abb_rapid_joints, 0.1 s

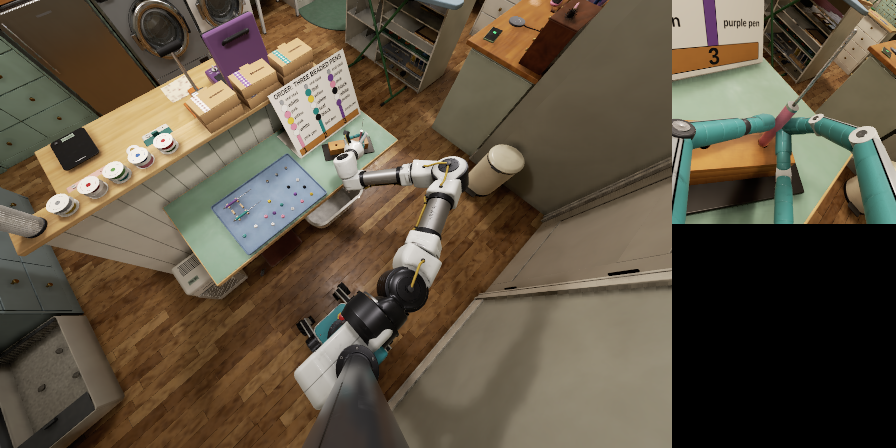R joints 103 74 -126 109 16 -84 -153, 626 -646 85, 44 -79 -43, -87 -50 2, 3, tips 0 -16 198, 4 2 200, -3 1 200. Torso joints 254. Base. Camera 128 -47 951, 27 -23 -93, -66 -75 0
MoveAbsJ [103.4,74.4,-125.8,109.2,16.3,-84.0,-152.6], vmax, fine, tool0;
g_MoveTo 3.3;
Set_thumb [0.0,-15.9,198.1];
Set_index [4.2,2.1,199.6];
Set_middle [-3.3,1.4,199.8];
Set_torso [253.8];
Set_base [0.0,0.0,0.0];

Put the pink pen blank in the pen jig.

MoveAbsJ [101.9,73.8,-126.1,108.2,15.7,-83.3,-151.0], vmax, fine, tool0;
g_MoveTo 21.7;
Set_thumb [0.0,1.8,192.5];
Set_index [-21.3,-11.9,185.8];
Set_middle [21.6,-12.9,186.6];
Set_base [0.0,-0.1,0.0];
